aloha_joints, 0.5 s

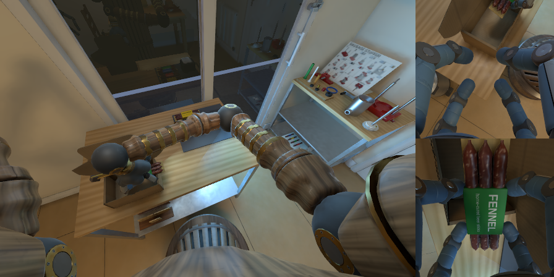R joints -7 69 -86 117 55 -105 147, 398 253 148, 28 11 -96, 84 -51 18, 77, tips 0 -49 178, 49 1 178, 2 48 178, -48 -1 178. L joints 27 111 100 132 -115 -111 -66, 246 526 310, 50 -50 -71, -15 -85 50, 50, tips 0 35 179, 35 0 179, 0 -35 179, -34 0 178. Torso joints 321. Base. Camera 108 -5 756, 58 -8 -81, -13 -99 0
[0.464, 1.942, 1.739, 2.311, -2.011, -1.944, -1.144, 0.26, 0.000, 0.035, 0.179, 0.035, 0.000, 0.179, 0.000, -0.035, 0.179, -0.034, 0.000, 0.178, -0.121, 1.207, -1.502, 2.036, 0.958, -1.827, 2.565, 0.39, 0.000, -0.049, 0.178, 0.049, 0.001, 0.178, 0.002, 0.048, 0.178, -0.048, -0.001, 0.178, 0.321, 0.000, 0.000, 0.000]

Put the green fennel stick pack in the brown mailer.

[0.462, 1.943, 1.738, 2.314, -2.013, -1.943, -1.146, 0.26, 0.000, 0.035, 0.179, 0.035, 0.000, 0.178, 0.000, -0.035, 0.178, -0.035, 0.000, 0.178, -0.280, 1.213, -1.432, 1.785, 1.043, -1.805, 2.499, 0.32, 0.000, -0.041, 0.176, 0.037, -0.007, 0.174, -0.005, 0.038, 0.175, -0.038, 0.007, 0.175, 0.321, 0.000, 0.000, 0.000]
